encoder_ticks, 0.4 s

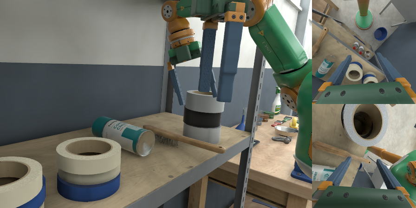R joints 145 -1 125 75 18 102 64, 269 -322 146, -33 13 -94, -83 43 35, 80. L joints 144 -15 -118 38 -27 108 -129, 329 -33 204, 0 0 -100, 0 100 0, 80. Torso joints 930. Camera 453 325 245, -11 -98 -19, -99 10 7
3694,2038,3474,2902,2257,3207,2778,80,3682,1875,702,2485,1746,3282,577,80,930

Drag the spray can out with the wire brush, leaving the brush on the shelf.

3653,2015,3524,2905,2240,3202,2634,80,3682,1876,702,2488,1746,3280,578,80,931
